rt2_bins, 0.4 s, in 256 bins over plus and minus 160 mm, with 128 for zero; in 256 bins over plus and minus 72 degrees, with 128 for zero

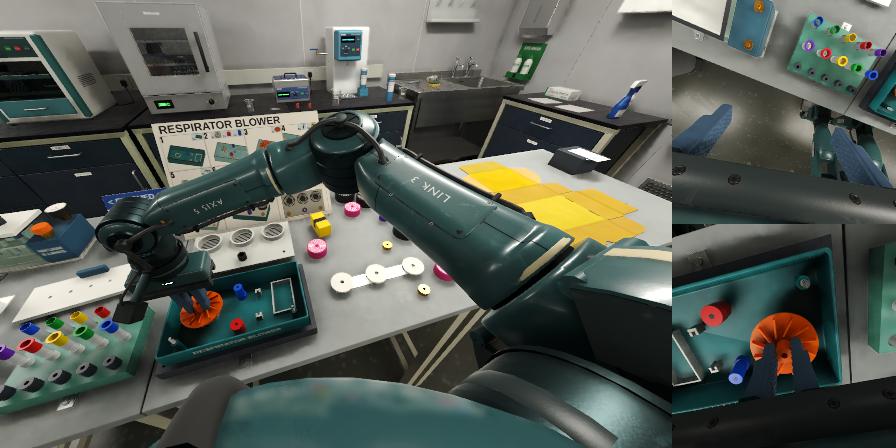R 428 110 66, 1 0 -100, 16 99 1, 16. L 373 424 265, 0 0 -100, 0 -100 0, 110. Base. Head -26 41. Camera 105 -37 475, 68 -33 -66, -43 -90 0

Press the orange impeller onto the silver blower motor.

0 127 127 128 128 128 128 235 128 128 128 128 128 128 0 128 128 128 128 128
